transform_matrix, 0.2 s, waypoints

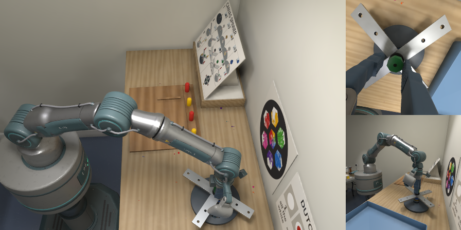R 722 -176 116, 0 1 -100, 1 -100 -1, 46. Base. Camera 547 -657 1260, 0 60 -80, 100 0 0
matrix: 1.000 0.006 -0.004 0.722 0.006 -1.000 0.008 -0.176 -0.004 -0.008 -1.000 0.116; gripper: 0.046
base: 0.000 0.000 0.000

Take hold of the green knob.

matrix: 0.922 0.388 0.001 0.731 0.388 -0.922 0.009 -0.176 0.004 -0.008 -1.000 0.116
